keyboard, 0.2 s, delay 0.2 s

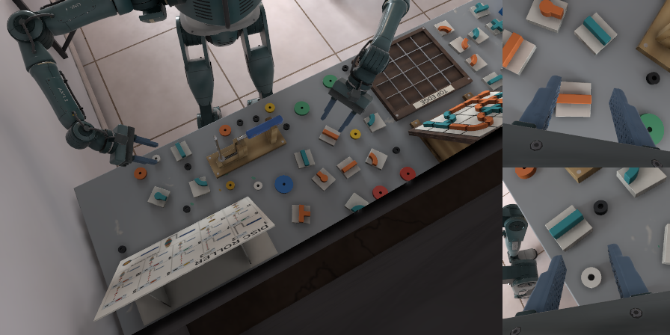R -327 920 381, 70 71 4, 5 0 -100, 47. L 228 884 463, -37 82 -44, -77 0 64, 54. Base. Camera 981, -2 94 34, 100 2 0

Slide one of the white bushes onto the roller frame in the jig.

L> d33 f12 k3 q13 j1
